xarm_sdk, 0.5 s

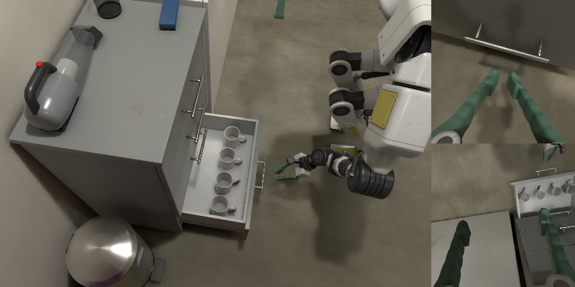R 521 19 825, -2 0 -100, 0 100 0, 124. L 400 354 180, 59 6 -81, 11 -99 0, 15. Camera 567 977 1521, 9 -48 -87, -98 -17 -1
right.set_servo_cartesian([521.3, 18.9, 824.8, 179.9, -1.3, 179.8])
right.set_gripper_position(850)
left.set_servo_cartesian([400.3, 354.0, 180.4, 179.8, -36.3, 6.5])
left.set_gripper_position(101)

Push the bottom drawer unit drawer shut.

right.set_servo_cartesian([521.4, 18.8, 824.7, 179.9, -1.4, 179.8])
left.set_servo_cartesian([407.5, 355.6, 168.9, 179.9, -36.9, 6.6])
